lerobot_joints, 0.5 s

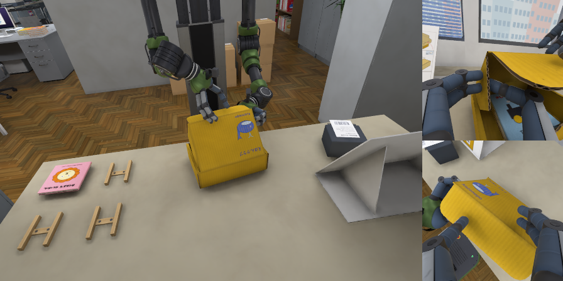R joints -10 15 99 53 -112 54, 558 -2 208, 36 43 -83, 81 -58 5, 85, tips 0 -52 145, 12 51 147, -12 50 147. L joints -2 -12 83 109 -52 -30, 561 100 146, 98 -18 9, -18 -98 -2, 3, tips 0 -2 127, 12 -23 131, -12 -23 130. Torso joints 685. Base. Camera 1224 -75 595, -79 4 -61, 12 99 -8
{"right_j1.pos": -10.1, "right_j2.pos": 14.7, "right_j3.pos": 99.0, "right_j4.pos": 52.8, "right_j5.pos": -112.1, "right_j6.pos": 54.0, "right_grip.pos": 68, "right_thumb_x.pos": 0.0, "right_thumb_y.pos": -51.8, "right_thumb_z.pos": 145.3, "right_index_x.pos": 11.5, "right_index_y.pos": 50.9, "right_index_z.pos": 146.8, "right_middle_x.pos": -11.5, "right_middle_y.pos": 50.4, "right_middle_z.pos": 146.7, "left_j1.pos": -2.3, "left_j2.pos": -11.7, "left_j3.pos": 83.4, "left_j4.pos": 109.3, "left_j5.pos": -52.1, "left_j6.pos": -30.4, "left_grip.pos": 3, "left_thumb_x.pos": 0.0, "left_thumb_y.pos": -2.5, "left_thumb_z.pos": 126.5, "left_index_x.pos": 11.5, "left_index_y.pos": -22.6, "left_index_z.pos": 131.4, "left_middle_x.pos": -11.5, "left_middle_y.pos": -23.2, "left_middle_z.pos": 130.3, "t1.pos": 685.3, "forward.pos": 0.0, "left.pos": 0.0, "turn_left.pos": 0.0}

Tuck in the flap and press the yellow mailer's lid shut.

{"right_j1.pos": -9.6, "right_j2.pos": 14.5, "right_j3.pos": 97.4, "right_j4.pos": 53.4, "right_j5.pos": -112.2, "right_j6.pos": 52.9, "right_grip.pos": 68, "right_thumb_x.pos": 0.0, "right_thumb_y.pos": -51.3, "right_thumb_z.pos": 145.3, "right_index_x.pos": 11.5, "right_index_y.pos": 50.5, "right_index_z.pos": 146.8, "right_middle_x.pos": -11.5, "right_middle_y.pos": 50.1, "right_middle_z.pos": 146.8, "left_j1.pos": -4.7, "left_j2.pos": -19.1, "left_j3.pos": 92.8, "left_j4.pos": 106.9, "left_j5.pos": -43.8, "left_j6.pos": -23.3, "left_grip.pos": 41, "left_thumb_x.pos": 0.0, "left_thumb_y.pos": 37.5, "left_thumb_z.pos": 129.8, "left_index_x.pos": 11.5, "left_index_y.pos": -43.7, "left_index_z.pos": 146.4, "left_middle_x.pos": -11.5, "left_middle_y.pos": -41.3, "left_middle_z.pos": 145.4, "t1.pos": 685.3, "forward.pos": 0.0, "left.pos": 0.0, "turn_left.pos": 0.0}
